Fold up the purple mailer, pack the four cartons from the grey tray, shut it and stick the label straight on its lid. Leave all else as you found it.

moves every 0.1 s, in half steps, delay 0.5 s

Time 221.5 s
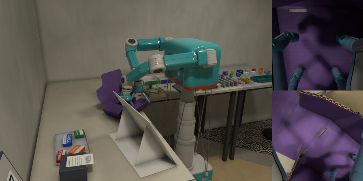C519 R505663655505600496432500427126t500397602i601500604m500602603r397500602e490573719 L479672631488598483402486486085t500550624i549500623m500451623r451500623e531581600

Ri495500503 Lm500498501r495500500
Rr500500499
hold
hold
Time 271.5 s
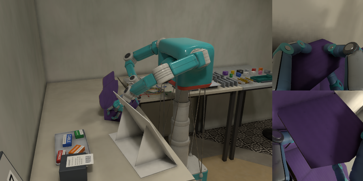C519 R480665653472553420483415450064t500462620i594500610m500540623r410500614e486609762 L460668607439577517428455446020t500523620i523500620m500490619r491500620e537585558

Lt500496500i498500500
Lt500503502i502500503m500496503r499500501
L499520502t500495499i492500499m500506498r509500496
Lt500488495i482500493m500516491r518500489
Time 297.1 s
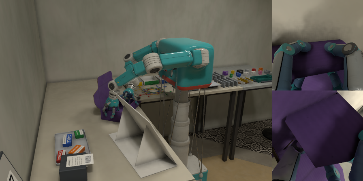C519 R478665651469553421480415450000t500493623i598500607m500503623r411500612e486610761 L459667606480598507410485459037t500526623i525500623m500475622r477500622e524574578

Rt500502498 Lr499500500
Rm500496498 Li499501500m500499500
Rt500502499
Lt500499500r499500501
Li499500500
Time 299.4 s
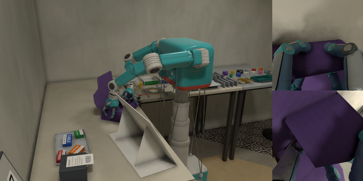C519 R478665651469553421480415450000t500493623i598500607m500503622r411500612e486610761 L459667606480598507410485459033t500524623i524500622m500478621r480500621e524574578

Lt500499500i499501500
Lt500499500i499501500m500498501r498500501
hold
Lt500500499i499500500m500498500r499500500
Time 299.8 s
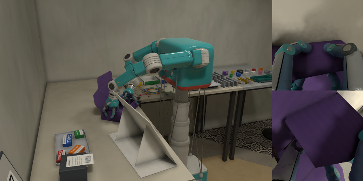C519 R478665651469553421480415450000t500493623i598500607m500503622r411500612e486610761 L459667606480598507410485459031t500524623i524500623m500479621r481500621e524574578

Lr499500500
Li499500500r499500500
Lt500499500m500501500
Lt500496500i495500499m500504499r504500499
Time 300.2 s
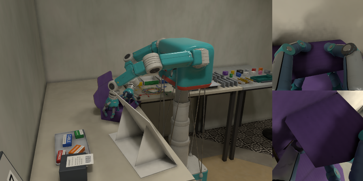C519 R478665651469553421480415450000t500493623i598500607m500503622r411500612e486610761 L459667606480598507410485459035t500525623i525500623m500476622r478500623e524574578

Lt500494498i492500497m500508497r507500497
Lm500507498r506500498
Lt500497499i495501498m500503499r502500499
Lt500499500i497501499m500498501r498500501
Li499501500m500497501r497500501
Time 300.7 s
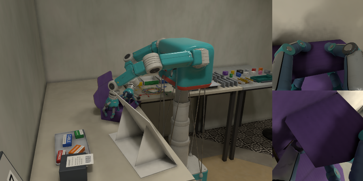C519 R478665651469553421480415450000t500493623i598500607m500503622r411500612e486610761 L459667606480598507410485459037t500525623i525500623m500475622r477500623e524574578

Lt500499500i499501500m500496501r497501501
Lt500499500i499501500
Li499501500r498500501
Lt500499500i499501500
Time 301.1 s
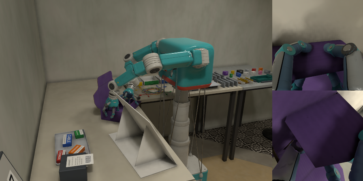C519 R478665651469553421480415450000t500493623i598500607m500503622r411500612e486610761 L459667606480598507410485459031t500524623i523500623m500479621r482500621e524574578

Lm500499501
Lr499500500
Lt500500499i499500500
hold
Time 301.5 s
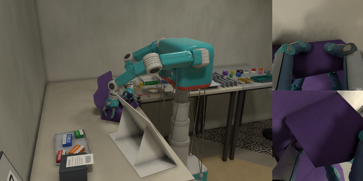C519 R478665651469553421480415450000t500493623i598500607m500503622r411500612e486610761 L459667606480598507410485459035t500525623i524500623m500476622r479500622e524574578

hold
Lt500499500
Lt500497500i497500499m500503499r503500499
Lt500496499i494500498m500505498r505500498
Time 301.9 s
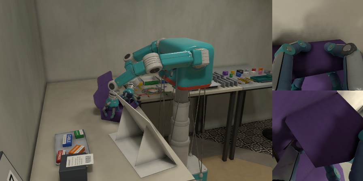C519 R478665651469553421480415450000t500493623i598500607m500503622r411500612e486610761 L459667606480598507410485459037t500525623i525500623m500474623r477500623e524574578

Li495500498r504500499
Lt500498499i497500499m500503499r501500500
Lt500499500i498500500m500500501r499500501
Li499500500m500499501
Lm500498501r498500501
L501500502501500502500t500499500
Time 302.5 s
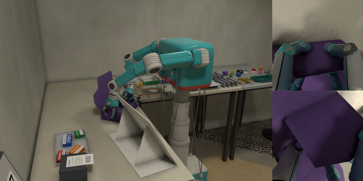C519 R478665651469553421480415450000t500493623i598500607m500503622r411500612e486610761 L459667606480598507410485459034t500524623i524500623m500477622r480500622e524574578

L496504499509500511500i499500500
L492508498517502521500r499500500
Ri501500499 L490510497522502527500r499500500
L490506499524504525500
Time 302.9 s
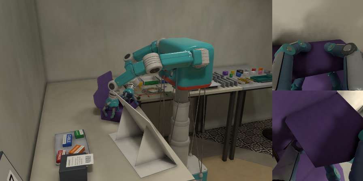C519 R478665651469553421480415450000t500493623i598500607m500503622r411500612e486610761 L459667606480598507410485459035t500525623i525500623m500476622r479500622e524574578

L491502502523506521500
L491500502520506518500t500501500
L496498501512504509500
L500498500503502503500
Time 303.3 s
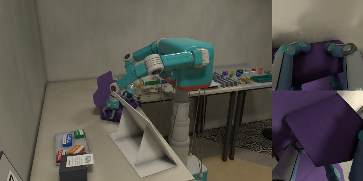C519 R478665651469553421480415450000t500493623i597500608m500503622r411500612e486610761 L457669606468593518412477458037t500524623i525500623m500474623r477500623e527576572

Li499500499
Lt500499500
hold
hold
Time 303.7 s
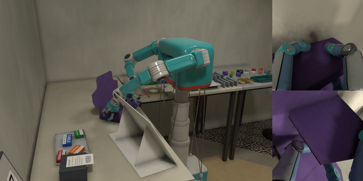C519 R478666651469554422480416450000t500493623i597500607m500503622r411500612e486610761 L455669607458585532413473458037t500525623i525500624m500474623r477500623e532583565

hold
hold
hold
hold
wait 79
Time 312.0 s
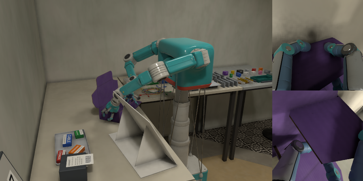C519 R478666651469554421480416450000t500493623i597500607m500504622r412500612e486610761 L455669607458585532413473459037t500525623i526500623m500474623r477500623e532583565

hold
hold
hold
hold
hold
hold
hold
hold
Rm500497498
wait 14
L500498500t500497498i494500498m500505498r504500498
L498498499501502498500t500492497i488500496m500511496r510500496
L498498499499504498500t500491496i486500495m500513495r512500495
L498498499t500491497i485500494m500513495r512500495
L498498499499502498500t500492496i486500493r510500495
Lt500493497i486500493m500506498r510500495
L498498499501502498500t500493497i485500493m500506498r510500495
Rm500496498 L498498499501504498500t500494497i485501492m500506497r511501494
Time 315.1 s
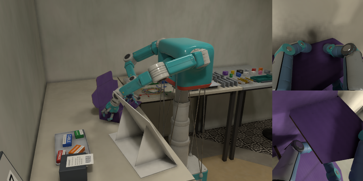C519 R478666651469554421480416450000t500493623i597500607m500504622r412500612e486610761 L454670606460586532412474460025t500520621i521500622m500481620r483500620e532584565

L500498500499502498500r511501494
L500498500499502498500i486501493m500506497r511501494
Li486501493r511501494
L500498500t500496498i486501493r511501494
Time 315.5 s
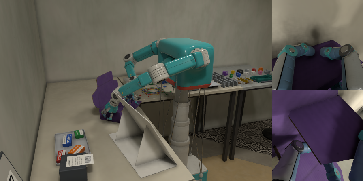C519 R478666651469554421480416450000t500493623i597500607m500504622r412500613e486610761 L454670606461586532411475462014t500514619i515500620m500487618r488500619e532586565

Li486501492r511501494
Li486501492r511501494
Li486501492r511501494
Li486502492r511502494
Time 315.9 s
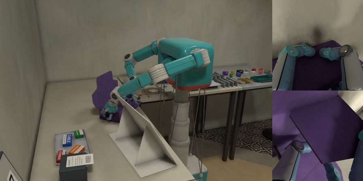C519 R478666651469554421480416450000t500493623i597500607m500503622r412500613e486610761 L454670606463587532410476464013t500514619i515500620m500487618r488500619e531586566

Li486502492r511502494
Li486502492r511502494
Li486502492r511502494
Li486502492r511502494
Li486502492r511502493
Li486502492r511502493
Li486502491r511502493
Li486502491r511502493
Li486502491r511502493
Li486502492r511502494
Li486503492r511503494
Li485503492r511503494
Li485503491r512503493
Li485503491r512503493
Li485503491m500505497r512503493
Li485503491r512503493
Li485503491m500505498r512503493
Li485503491r512503493
Li485503491r512503493
Li485503491r512503493
Li485503491r512503493
Li485503491r512503493
Li485503491r512503493
Li485503491r512503493
Li485504491r512504493
Li485504491r512504493
Li485504491r512504493
Li485504491r512504493
Li485504491m500504498r512504493
Li485504491r512504493
Li485504491r512504493
Li485504491r512504493
Li485504490r512504493
Li484504490r512504493
Li484504490r512504493
Li485504491r512504493
Li484504491r512504493
Li484504490r512504492
Li484504490r512504492
Li484504490r512504492
Li484504490r512504493
Li484504490r512504493
Li484505490m499503499r512505493
L502498501501500502500i484505490m499503499r512505493
L502498501503500505500i484505490m499503499r512505493
L502498501504500507500i484505490m499503499r512505493
L502498501504500507500i484505490m499503498r513505492
L502498501505498505500i484505491m499503499r513505493
L502500501505498505500t500495498i485505490m499503499r513505492e504502495
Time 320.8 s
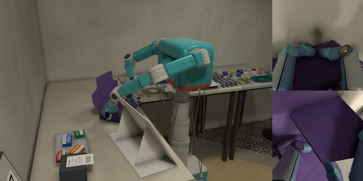C519 R478666651469554421480416450000t500493623i597500607m500503622r412500613e486610760 L453670606463587532410475464013t500514619i515500619m500487619r488500618e532587566

L502500501502500507500i485505491m499503499r513505492
L502500501503500505500i485505491m499503499r514505492
L502500501503500503500i485505491m499503499r514505491
Li485505491m499503499r514505491
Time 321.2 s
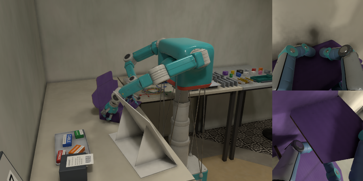C519 R478666651469554421480416450000t500493623i597500607m500503622r412500613e486610761 L453670606458584534412472463013t500514619i515500619m500487619r488500619e533587564

Li485505491m499503499r514505491
Li485505491m499503499r514505491
Li485505491m499503499r514505491
Li485505491m499503499r514505491
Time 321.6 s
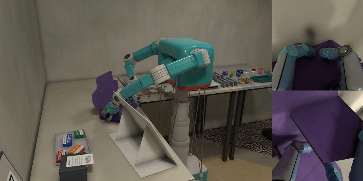C519 R478666651469554421480416450000t500493623i597500607m500503622r412500613e486610761 L453670606455582536413469462013t500513619i514500619m500487619r487500619e533587563

Li485505491m499503499r514505490
Li485505491m499503499r514505490
Li486505491m499503499r514505490
Li486505491m499503499r514505491
Rm500497498 Li486505492m498503499r515505491
Li486505492m498503499r515505491
Li486505492m498503499r515505491
Li486505492m498503499r515505490
Li486505492m498503499r515505490
Li486505492m498503499r515505490
Li486505492m498503499r515505490
Lt500495497i486505492m498503499r515505490
Li486505492m498502499r515505490
Li486505492m498502499r515505490
Li486505492m498502499r515505490
Li486505493m498503500r515505490
Li486505493m498503500r515505490
Li486505493m498503500r515505490
Li487505493m498503499r516505490
Li487506492m498503498r516505489
Li487506493m498503498r516505490
Li487506493m498503499r516505490
Li487506493m498503499r516505490
Li487506493m498503499r516505490
Li487506493m498503498r516505489
Li487506493m497503498r516505489
Li487506493m497503498r516505489
Rm500496499 Li487506493m497503499r516505489
Li487506493m497503499r516505489
Rt500503499m500496498 Li487506493m497503499r516505489
Li488506494m497503499r516505489
Li488506494m497503499r516505489
Rt500503498 Li488506494m497503499r516505489
Li488506494m497503499r516505489
L502500501501500502500i488506494m497503499r516505489
L502502501503500505500i488506494m497503499r516505489
Li488506494m497503499r516505489
L502504501503500503500i488506494m497503499r517505489
L502504501503500505500i488506494m497503499r517505489
L502504501i488506494m497503498r517505488
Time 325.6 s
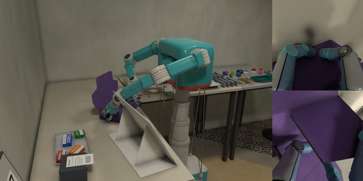C519 R478666651469554421480416450000t500493622i598500607m500504622r412500613e486610761 L453670606455582536413468462013t500513619i514500618m500486619r487500618e534587563

Rt500502499 Li488506494m497503498r517505488
L502504501502500501500i489506494m497503498r517505488
Li489506495m497503499r517505489
Li489506494m497503499r517505488
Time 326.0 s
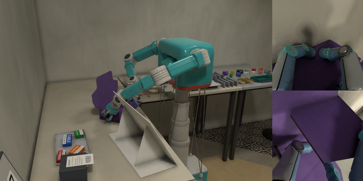C519 R478666651469554421480416450000t500493622i598500607m500504622r412500613e486610761 L453671606452580537414466462013t500513619i514500618m500486619r487500618e534588562

Li489506495m497503499r517505488
Rm500497498 Li489506495m497503499r517505488
Li489506495m497503499r517505488
Li489506495m497503499r517505488
Li489506495m496503499r517505488
Li489506495m496503499r517505488
Li489506495m496503499r517505488
Li489506495m496503499r517505488
Li489506495m496503499r517505488
Lt499496498i489506495m496503499r517505488
Lt499496498i489506495m496503499r517505488
Lt499496498i489506496m496503499r517505488
Lt499496498i490506496m496503499r518505488
Li490506495m496503498r518505487
Li490506495m496503499r517505488
Li490506495m496503499r517505488
Li490506495m496503499r517505488
Li490506496m496503499r517505488
Li490506496m496503499r517505488
Li490506496m496503499r517505488
Li490506495m496503498r518505487
Li490506495m496503498r518505487
Li490506496m496503499r517505488
Lt499495497i490506495m496503499r517505488
Rm500496498 Li490506496m496503499r517505488
Lt499496498i490506496m496503499r517505488
Lt499496498i490506496m496503499r517505488
Lt499496498i490506496m496503499r517505488
Lt499496498i490506496m496503499r517505488
Lt499496498i490506496m495503499r517505488
Lt499495498i490506496m495503499r517505488
Lt499495498i490506496m495503499r517505488
Li491506496m495503499r517505488
Lt499495497i491506496m495504499r517505488
Lt499495497i491506496m495504499r517505488
Lt499495497i491506496m495503498r517505488
Lt499496497i491506496m495503498r517505488
Lt499496497i491506496m495503498r517505488
Lt499496498i491506496m495503499r517505488
Lt499496498i491507496m495503499r517505488
Lt499496498i491507496m495503499r517505488
Lt499495498i491507497m495503499r517505488
Lt499495498i491507497m495503499r517505488
Li491507496m495504498r517505487
Li491507496m495504499r517505488
Lt499496497i491507496m495504498r517505488
Lt499496497i491507496m495503498r516505488
Lt499496497i491507496m495503498r517505488
Lt499496498i491507496m495503499r517505488
Lt499496498i491507496m495503499r517505488
Lt499496498i491507496m495503499r517505488
Lt499496498i491507496m495503499r517505488
Lt499496498i491507496m495503499r517505488
Lt499496498i491507496m495503499r517505488
Lt499496498i491507496m495503499r517505488
Lt499496498i491507496m495503498r517505488
Lt499496498i491507496m495504498r517505488
Lt499496498i492507496m494503499r517505488
Lt499496498i492507496m494503499r517505488
Lt499496498i492507497m494503499r517505488
Lt499496498i491507497m494503499r518505488
Lt499496498i491507497m494503499r518504488
Lt499496498i491507497m494503499r517505488
Lt499496498i492507496m494503499r517505488
Lt499496498i492507496m494503499r517505488
Lt499496498i492507496m494503498r517504487
Lt499496498i492507496m494503498r518504487
Lt499496498i492507497m494503499r517504488
Lt499496498i492507497m494503499r517504489
Lt499496498i492507496m494503499r517504488
Lt499496498i492507497m494503499r517504488
Lt499496498i492507497m494503499r517504488
Lt499496498i492507497m494503499r517504488
Lt499496498i492507497m494503499r517504488
Lt499496498i492507497m494503499r517504488
Lt499496498i492507497m494503499r517504488
Lt499496498i492507497m494503499r517504488
Lt499496498i492507497m494503499r517504488
Lt499496498i492507497m494503499r517504488
Lt499496498i492507497m494503499r517504488
Lt499496498i492507497m494503499r517504488
Lt499496498i492507497m494503499r517504488
Lt499496498i492507497m494503499r517504488
Lt499496498i492507497m494503499r517504488
Lt499496498i492507497m494503499r517504488
Lt499496498i492507497m494503498r517504488
Lt499496498i492507497m494503498r517504488
Lt499496498i492508497m494503499r517504488
Lt499496498i492508497m494503499r517504488
Lt499496498i492508497m494503499r517504488
Lt499496498i492508497m494503499r517504488
Lt499496498i492508497m494503499r517504488
Lt499496498i492508497m494503499r517504488
Lt499496498i492508497m494503499r517504488
Lt499496498i492508497m494503498r517504488
Lt499496498i492508497m494503498r517504488
Lt499496498i492508497m494503499r517504488
Lt499496498i492508497m494503499r517504488
Lt499496498i492508497m494503499r517504488
Lt499496498i492508497m493503499r517504488
Lt499496498i492508497m493503499r517504488
Lt499496498i492508497m493503499r517504488
Lt499496498i492508497m493503499r517504488
Lt499496498i492508497m493503498r517504488
Lt499496498i492508497m493503498r517504488
Lt499496498i492508497m493503499r517504488
Rm500497498 Lt499496498i492508497m493503499r517504488
Lt499496498i492508497m493503499r517504488
L502502501499498502500t499496498i492508497m493503499r517504488
Lt499496498i492508497m493503499r517504488
L502500501499498502500t499495498i492508497m493503499r518504488
L500500500498496501500t499495498i492508497m493503499r518504488
L500500500497496503500t499495498i492508497m493503499r518504488
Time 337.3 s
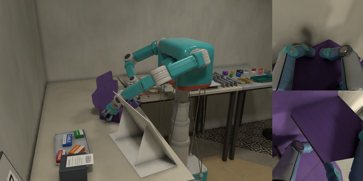C519 R478666651469554421480416450000t500493623i598500607m500504622r412500613e486610760 L453671606452579537414466462013t500513619i514500619m500486619r488500618e534588562

L499500502496494505500t499495498i492508497m493503499r516504489
L501500502496494505500t499495498i492508497m493503499r517504488
L505506512498496501500t499495497i492508496m493503499r516504489e464454554
L504506509498496501500t499495497i492508496m493502499r518504487e455438587
